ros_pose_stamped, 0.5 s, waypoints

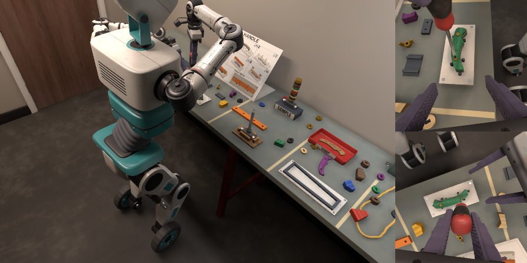R 428 85 207, 0 0 -100, 55 84 0, 33. L 412 161 70, 6 -57 -82, -99 -10 0, 90. Base. Camera -446 -780 889, 53 49 -70, 71 -71 5
right_pose: {position: {x: 0.4285, y: 0.0851, z: 0.2069}, orientation: {x: -0.285, y: -0.958, z: 0.001, w: 0.002}}
right_gripper: {position: 0.0327}
left_pose: {position: {x: 0.4117, y: 0.1609, z: 0.0704}, orientation: {x: 0.708, y: -0.638, z: 0.223, w: 0.202}}
left_gripper: {position: 0.0901}
base: {forward: 0.0000, left: 0.0000, turn_left: 0.000}

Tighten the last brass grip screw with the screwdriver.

right_pose: {position: {x: 0.4284, y: 0.0876, z: 0.2066}, orientation: {x: 0.239, y: -0.971, z: 0.001, w: -0.001}}
right_gripper: {position: 0.0000}
left_pose: {position: {x: 0.4118, y: 0.1609, z: 0.0702}, orientation: {x: 0.709, y: -0.638, z: 0.222, w: 0.203}}
